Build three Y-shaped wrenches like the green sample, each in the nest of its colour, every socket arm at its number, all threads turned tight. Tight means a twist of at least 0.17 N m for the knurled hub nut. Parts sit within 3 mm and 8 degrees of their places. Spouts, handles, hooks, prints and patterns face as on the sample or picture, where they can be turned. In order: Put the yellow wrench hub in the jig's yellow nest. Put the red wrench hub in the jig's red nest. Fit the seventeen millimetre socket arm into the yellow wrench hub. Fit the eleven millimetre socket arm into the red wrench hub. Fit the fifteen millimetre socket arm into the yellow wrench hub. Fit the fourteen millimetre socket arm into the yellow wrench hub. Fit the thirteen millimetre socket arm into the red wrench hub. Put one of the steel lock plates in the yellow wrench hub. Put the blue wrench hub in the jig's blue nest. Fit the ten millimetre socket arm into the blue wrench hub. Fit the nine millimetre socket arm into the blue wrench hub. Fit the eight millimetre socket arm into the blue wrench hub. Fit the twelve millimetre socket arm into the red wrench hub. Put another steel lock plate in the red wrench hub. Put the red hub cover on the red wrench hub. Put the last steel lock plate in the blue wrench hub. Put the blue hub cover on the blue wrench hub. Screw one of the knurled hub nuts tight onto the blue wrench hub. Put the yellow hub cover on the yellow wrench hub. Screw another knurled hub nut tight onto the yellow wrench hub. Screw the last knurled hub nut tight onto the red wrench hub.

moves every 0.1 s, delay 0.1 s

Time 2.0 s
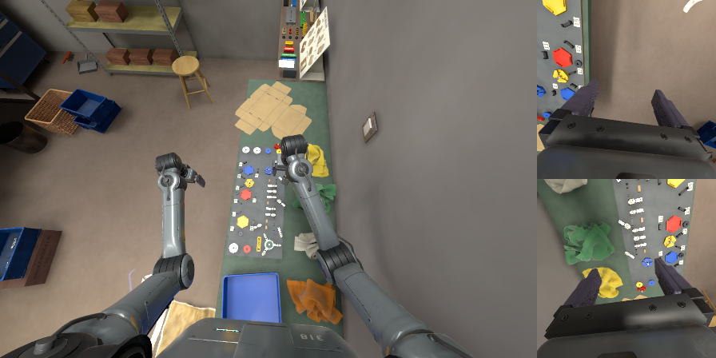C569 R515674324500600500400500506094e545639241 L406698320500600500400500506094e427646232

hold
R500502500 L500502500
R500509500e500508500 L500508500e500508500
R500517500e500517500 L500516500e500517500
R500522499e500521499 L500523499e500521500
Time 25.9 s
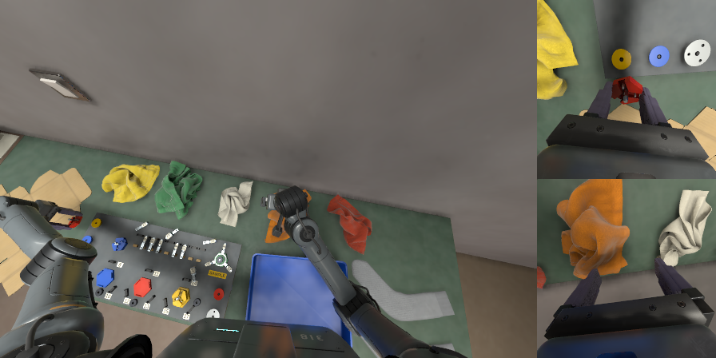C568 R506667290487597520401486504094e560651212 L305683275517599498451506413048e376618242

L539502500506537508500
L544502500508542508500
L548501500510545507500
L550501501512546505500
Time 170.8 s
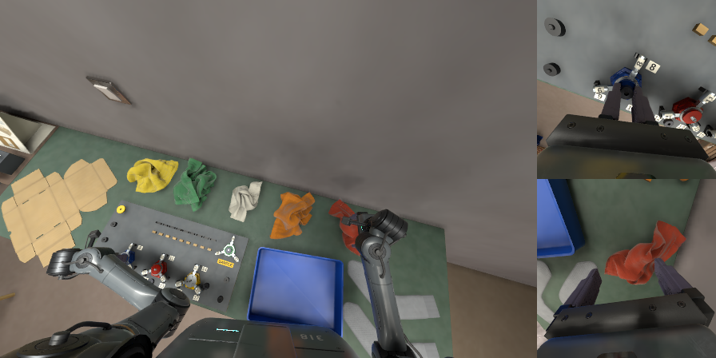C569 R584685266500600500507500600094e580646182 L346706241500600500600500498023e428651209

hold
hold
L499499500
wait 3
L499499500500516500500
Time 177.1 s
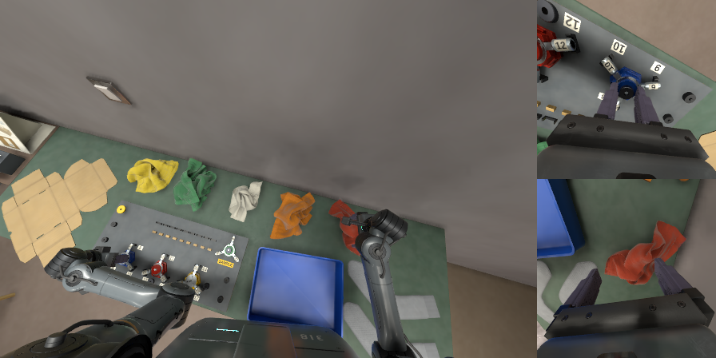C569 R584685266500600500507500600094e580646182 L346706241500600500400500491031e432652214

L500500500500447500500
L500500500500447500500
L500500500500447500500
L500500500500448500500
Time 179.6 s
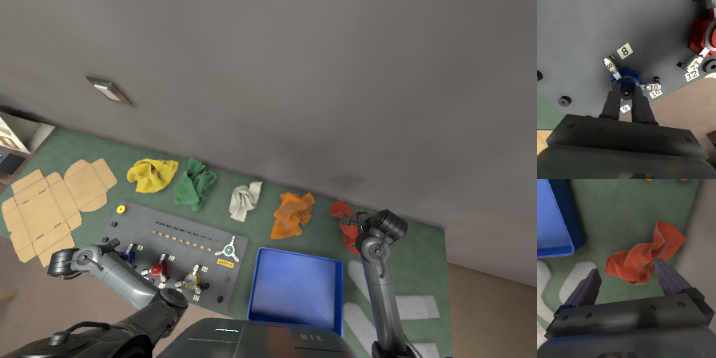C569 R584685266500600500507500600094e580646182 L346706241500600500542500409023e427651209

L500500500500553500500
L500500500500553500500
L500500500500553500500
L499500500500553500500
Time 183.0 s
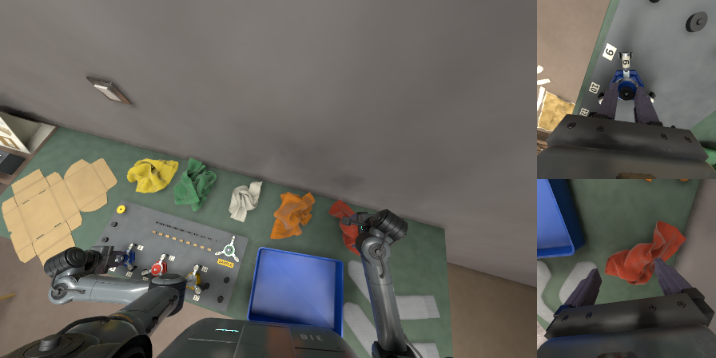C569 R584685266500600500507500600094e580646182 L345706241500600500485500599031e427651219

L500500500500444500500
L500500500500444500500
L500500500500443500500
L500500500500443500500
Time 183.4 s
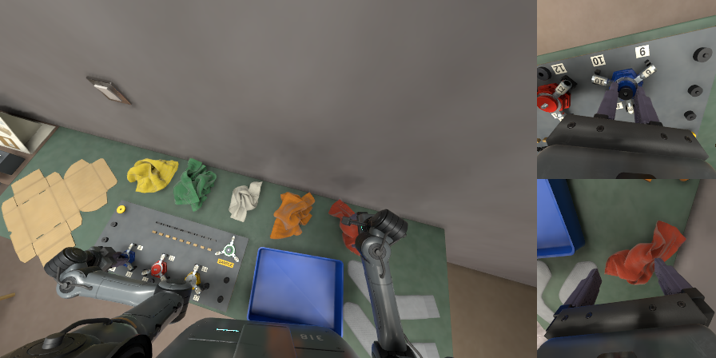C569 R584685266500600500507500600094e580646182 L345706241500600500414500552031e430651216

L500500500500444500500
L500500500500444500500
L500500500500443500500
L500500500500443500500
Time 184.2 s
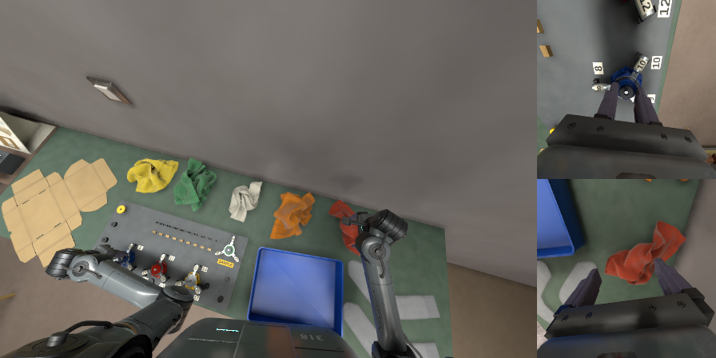C569 R584685266500600500507500600094e580646182 L345706241500600500465500406031e431652211

L500500500500443500500
L500500500500443500500
L500500500500446500500
L499500500500455500500
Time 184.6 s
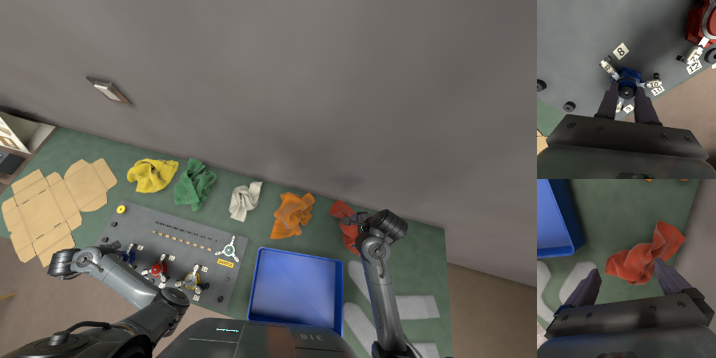C569 R584685266500600500507500600094e580646182 L346706241500600500550500413031e428651210

L500500500500466499469e488499500
L500500500500482499500
L500499500500495500500
hold
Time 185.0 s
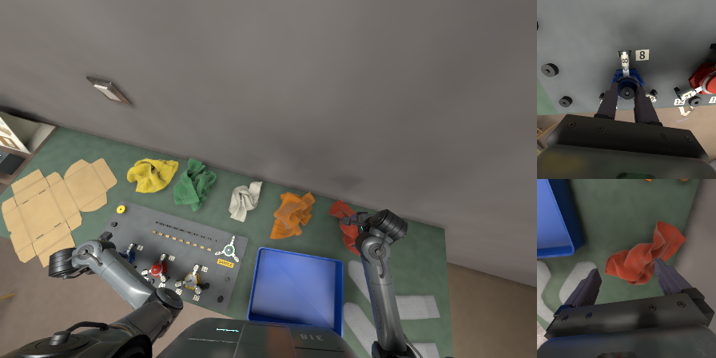C569 R584685266500600500507500600094e580647182 L345706241500600500587500450031e423651209

hold
hold
L499500500500500500500
hold
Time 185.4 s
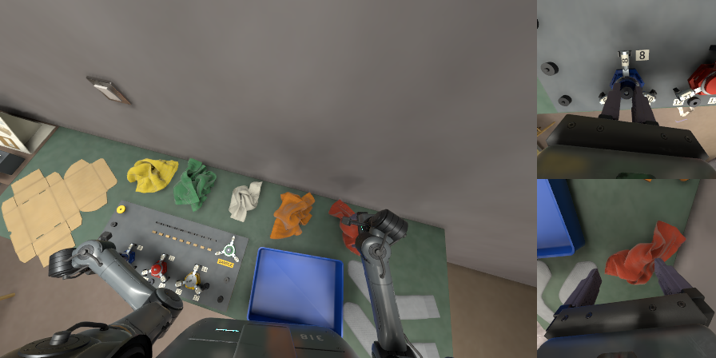C569 R584685266500600500507500600094e580646182 L346706241500600500587500450023e424651209

hold
L500501500500516500500
L500501500500533500500
L500501500500544500500
L500501500500551500500
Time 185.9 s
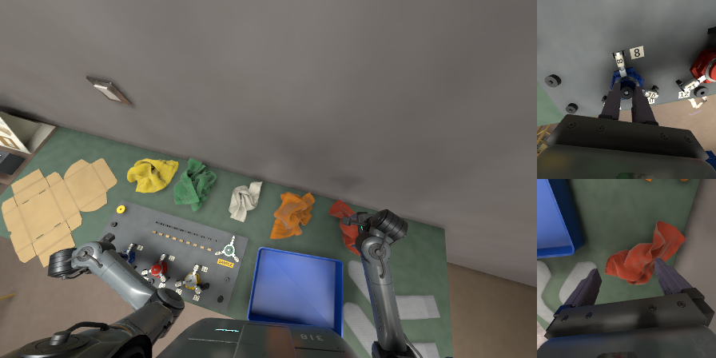C569 R584685266500600500507500600094e580646182 L346706241500600500572500431023e425651209

L500501500500554500500
L500501500500554500500
L500501500500553500500
L500501500500553500500
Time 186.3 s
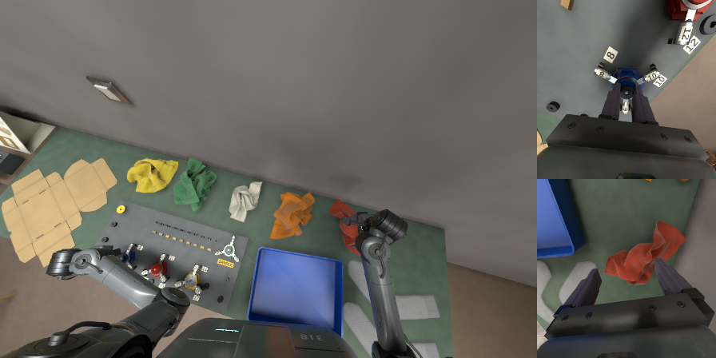C569 R584685266500600500507500600094e580646182 L346706241500600500500500400023e429651210

L500501500500554500500
L500501500500554501500
L500501500500553500500
L499501500500553500500
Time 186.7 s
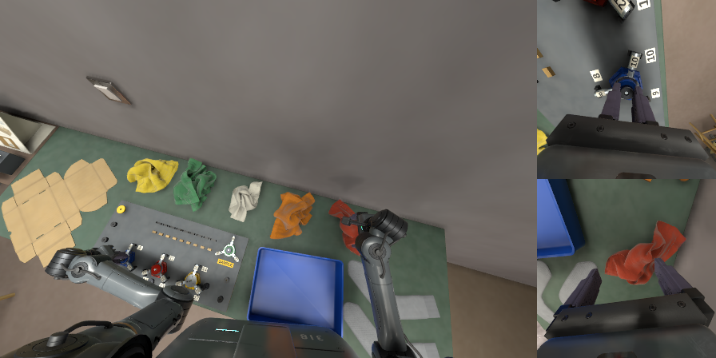C569 R584685266500600500507500600094e580646182 L346706241500600500426500432023e431652212

L499501499500553500500
L499501499500553501500
L499501500500553501500
L499501500500553500500
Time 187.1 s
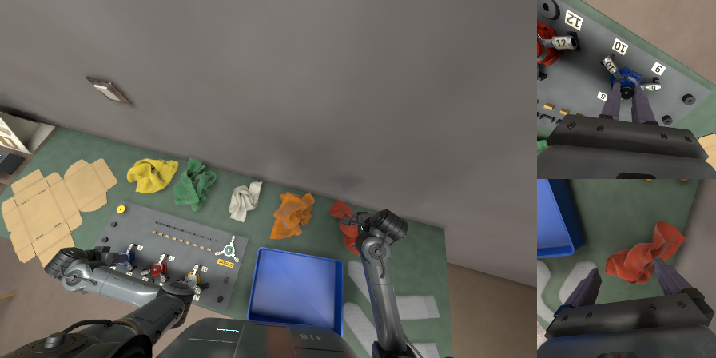C569 R584685266500600500507500600094e580646182 L346706241500600500402500518023e431651214

L499501500500553500500
L499501500500554500500
L499501500500553500500
L499501500500553500500
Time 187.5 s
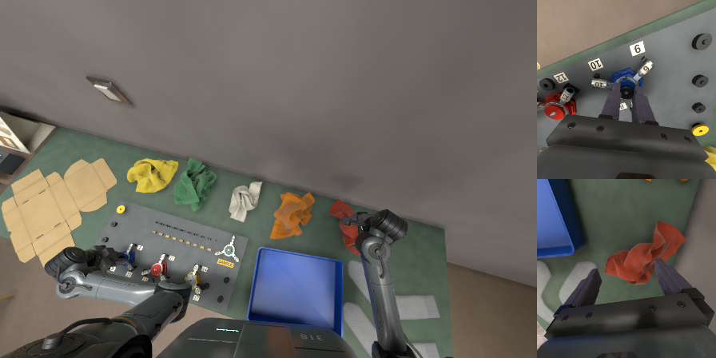C569 R584685266500600500507500600094e580646182 L346706241500600500439500579023e429651217

L499501500500553500500
L499501500500553500500
L499501500501553500500
L499501500501552500500
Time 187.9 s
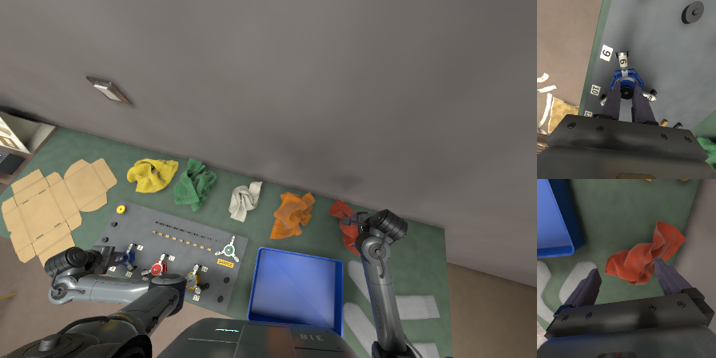C569 R584685266500600500507500600094e580646182 L346706241500600500516500599023e426651220

L499501500500543500500e494499501
L499501500500532500510
L499501500500517501508
L499501500500505500500
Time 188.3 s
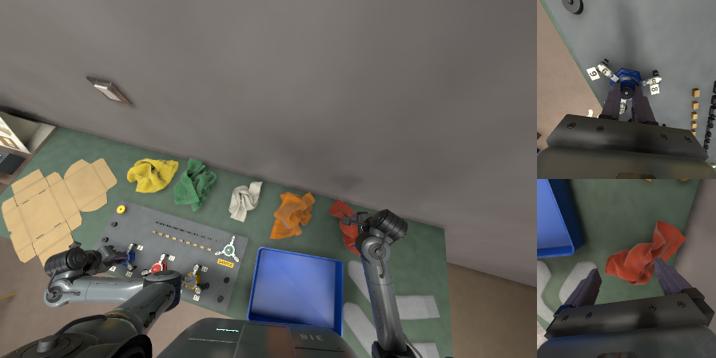C569 R584685266500600500507500600094e579646182 L346707241500600500573500568023e423650222

hold
hold
hold
hold
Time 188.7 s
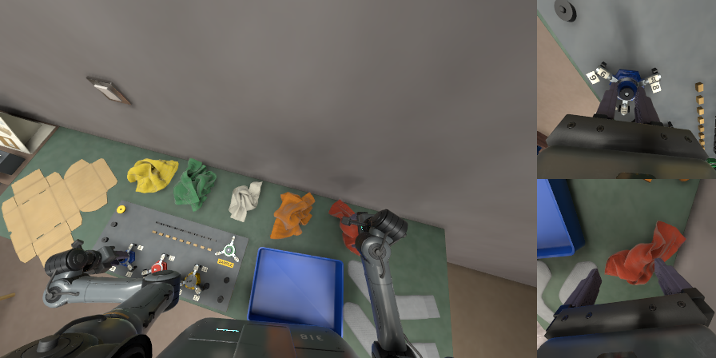C569 R584685266500600500507500600094e580647182 L345707241500600500577500564031e422650222

hold
hold
L500500500500484500500
L500500500500467500500
L501500500500456500500
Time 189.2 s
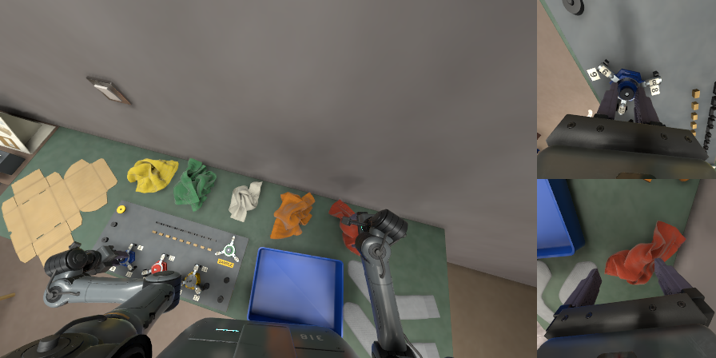C569 R584685266500600500507500600094e580646182 L345707241500600500564500577031e423650222

L501500501500449500500
L500500501500447501500
L500500500500447501500
L500500499500446500500
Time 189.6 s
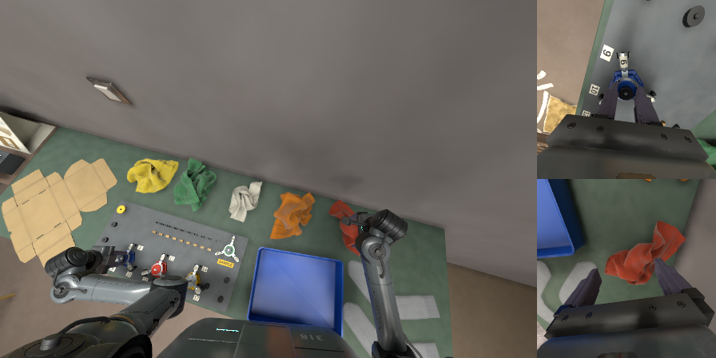C569 R584685266500600500507500600094e580647182 L345707241500600500492500600031e427651219

L500500500500446500500
L500500500500447500500
L500500500500447500500
L500500500500446500500
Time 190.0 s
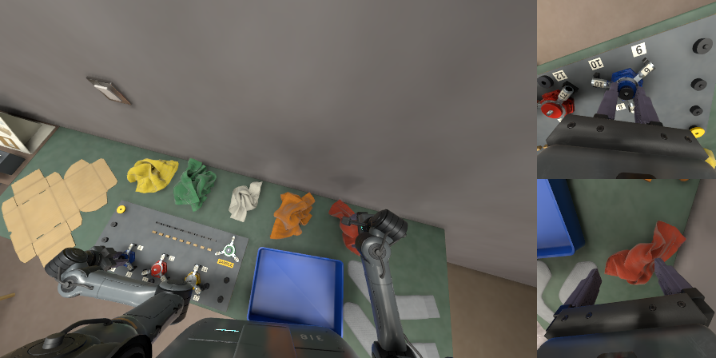C569 R584685266500600500507500600094e580646182 L346707241500600500421500561031e431651216

L500500500500446500500
L500500500500447500500
L500500500500447500500
L500500500500446500500
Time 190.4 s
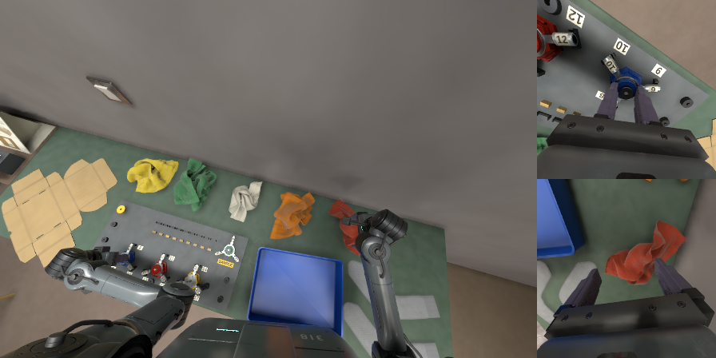C569 R584685266500600500507500600094e580646182 L345707241500600500402500482031e432652213

L500500500500447500500
L500500500500447500500
L500500500500446500500
L500500500500446499500
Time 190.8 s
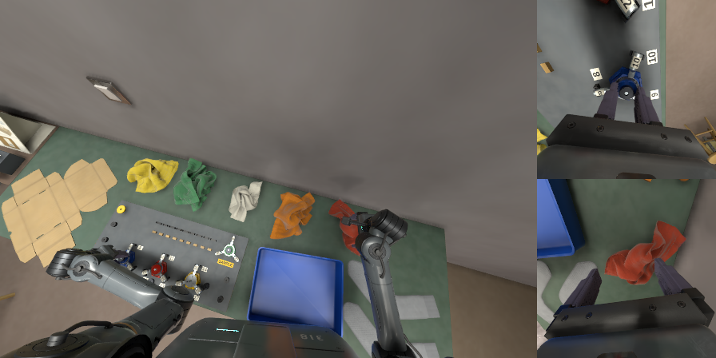C569 R584685266500600500507500600094e580646182 L346707241500600500456500410031e431652211

L500500500500447499500
L499500500500447500500
L500500500500448500500
L500500500500457500500
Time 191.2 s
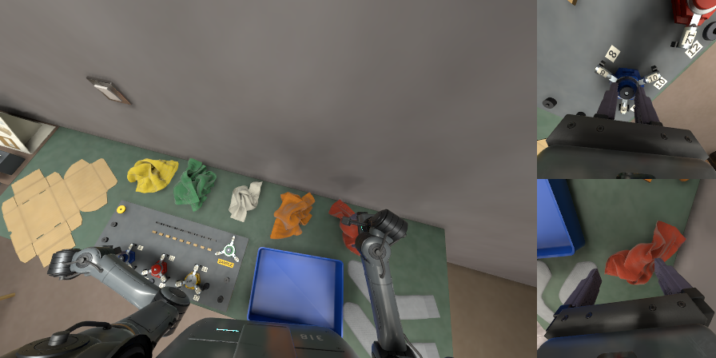C569 R584685266500600500507500600094e580646182 L345707241500600500526500404031e428651210

L500500500500468500469
L500500500500483500500
hold
hold
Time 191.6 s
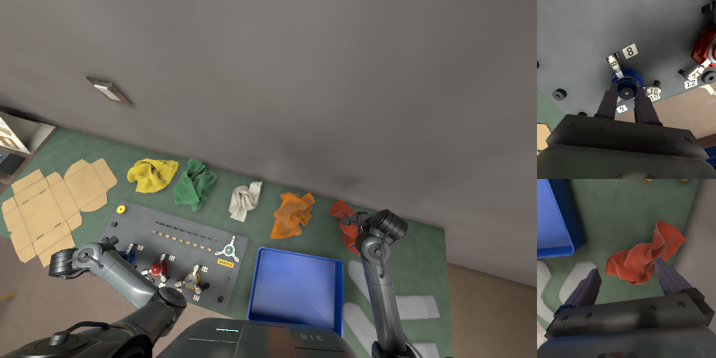C569 R584685266500600500507500600094e580646182 L345707241500600500562500422031e426651210

hold
hold
hold
hold
L500500500500517500500
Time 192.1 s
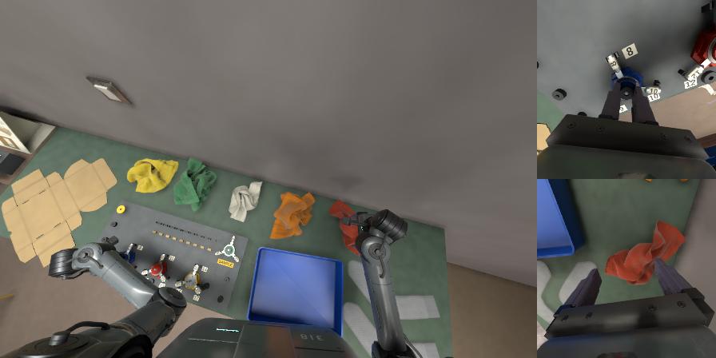C569 R584685266500600500507500600094e579646182 L346707241500600500562500421023e426651210

L500500500500535500500
L500500500499546500500
L499500500499553500500
L499500500500555500500
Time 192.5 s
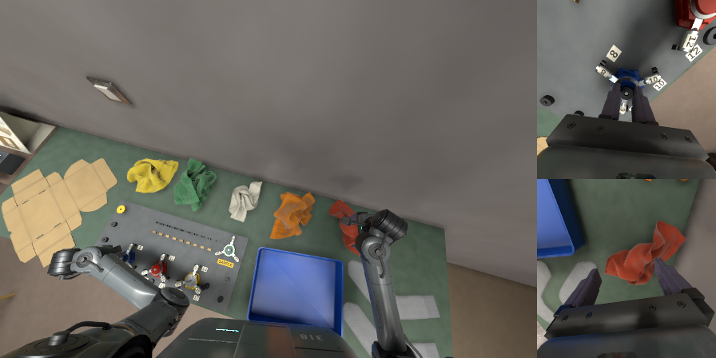C569 R584685266500600500507500600094e580646182 L346707241500600500510500401023e428651210

L499500500500555500500
L499500500500556501500
L499500500500556501500
L499500500500556501500
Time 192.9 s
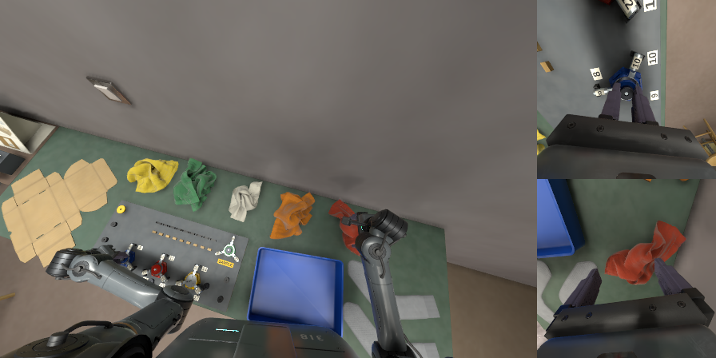C569 R584685266500600500507500600094e579646182 L346707241500600500431500428023e431652211

L499500500500556500500
L499500500500556500500
L499500500500556501500
L499500500500556501500
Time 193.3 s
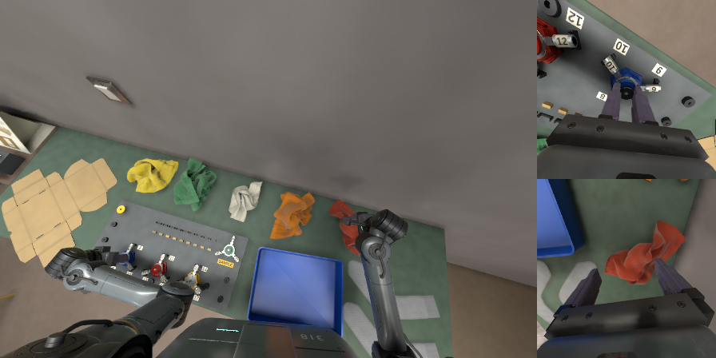C569 R584685266500600500507500600094e579646182 L346707241501600500400501506023e431651214

L498500500500557501500
L498500500500557501500
L498500500500558501500
L498500500500559500500e495499505
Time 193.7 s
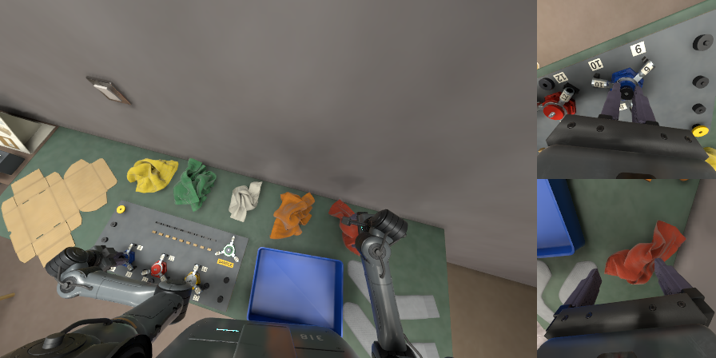C569 R584685266500600500507500600094e579646182 L346707241500600500438500578023e430651216

L499500500500558500500
L500500501500549500500
L500500500500536500500
L500500500500522500500
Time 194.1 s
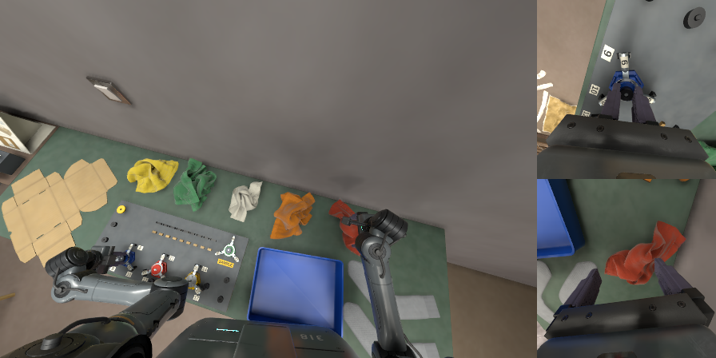C569 R584685266500600500507500600094e580647182 L345707241500600500507500600024e428651218

hold
hold
L501500499500503500510
L501500499500503500508
hold
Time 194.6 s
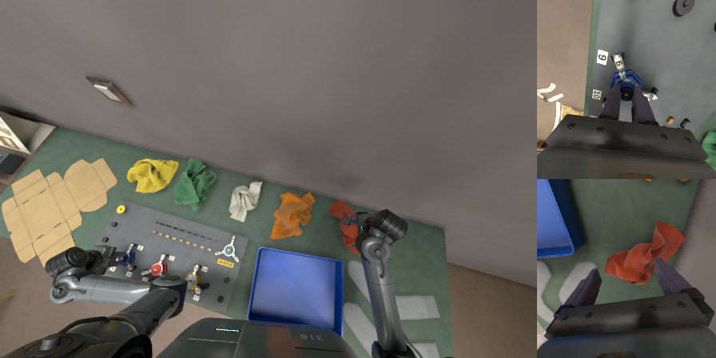C569 R584685266500600500507500600094e580647182 L345707241499600500518500598023e427651218

hold
hold
L499500501
hold
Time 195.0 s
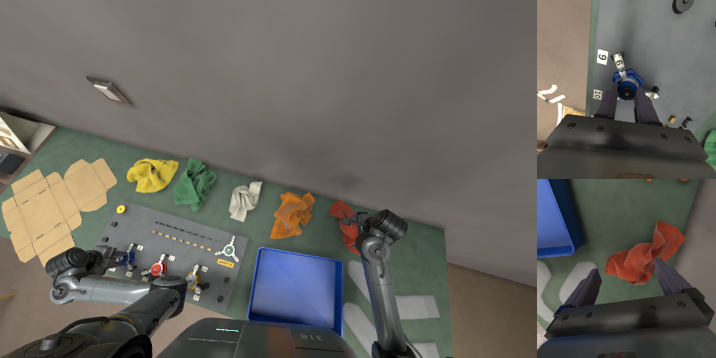C569 R584685266500600500507500600094e580646182 L346707241499600500520500598031e427651218

hold
hold
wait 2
L500494501
L499488504500499500519
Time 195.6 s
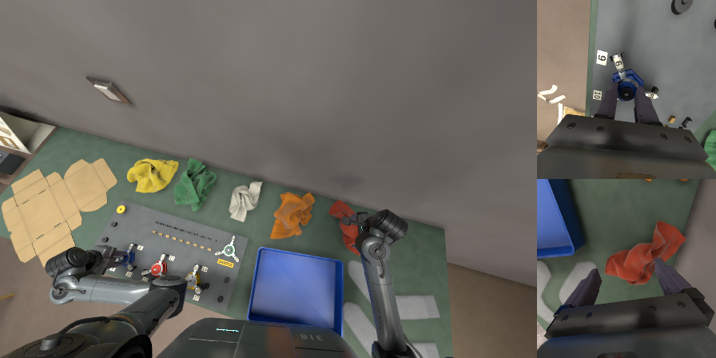C569 R584685266500600500507500600094e580646182 L345707241500600500521500598031e427651218

L495482514500498500500
L490480525500497499500
L485486537500496499500
L481494547500495500500
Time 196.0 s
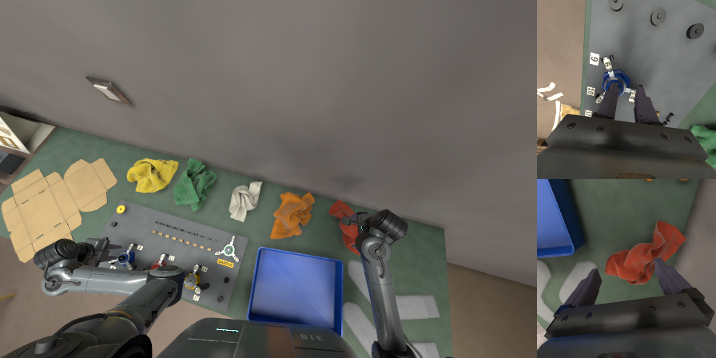C569 R584685266500600500507500600094e579646182 L342699249500600501517499599033e425650225

L480498551500495500500
L480499552500495500500
L480500553500494501500
L480500553501494501500
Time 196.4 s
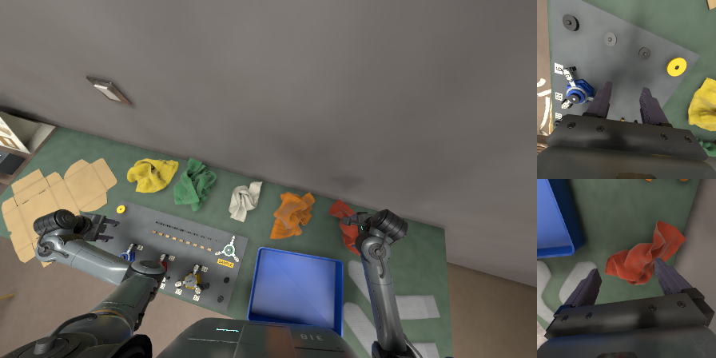C569 R584685266500600500507500600094e580646182 L333698272500600500509500600050e410645229

L482500548501495500500
L484501541501496500500
L489507528501497500500
L495513515
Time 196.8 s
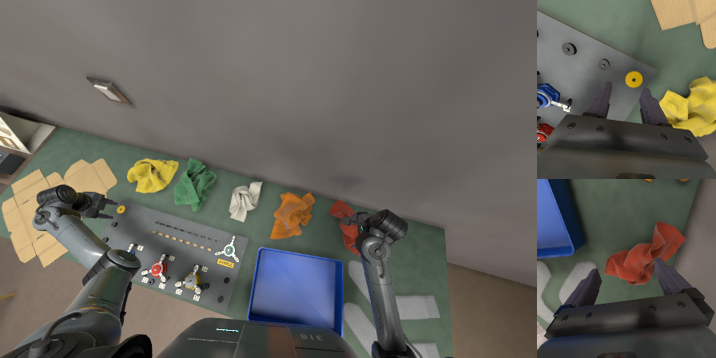C569 R584685266500600500507500600094e580647181 L326699291500600500502500600050e395636236

L499513506
L500510502
hold
L500502500
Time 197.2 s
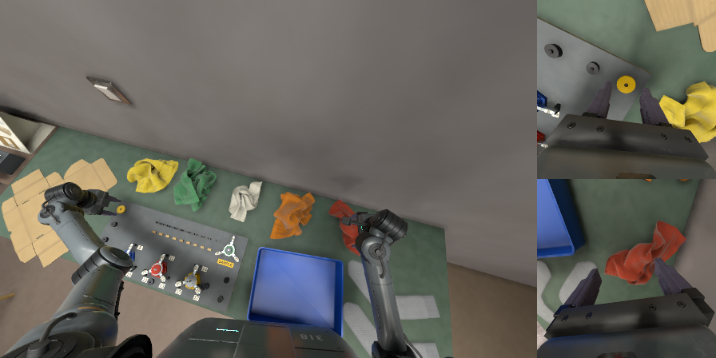C569 R584685266500600500507500600094e580647182 L325704294500600500501500600050e391633237

hold
hold
hold
L500504499
L501510499
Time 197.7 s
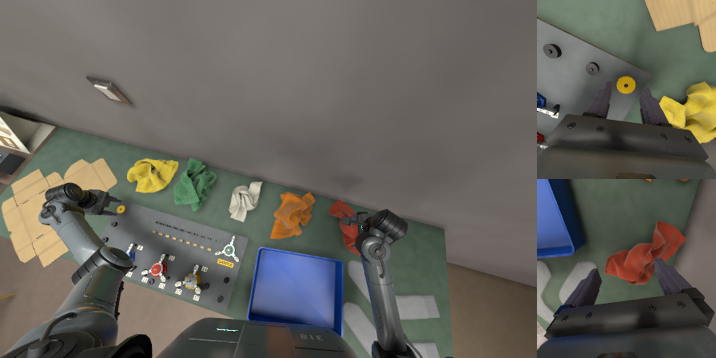C569 R584685266500600500507500600094e580646182 L325704294500600500501500600050e391633237

L501514499
L500515500
L499511500
L500507500
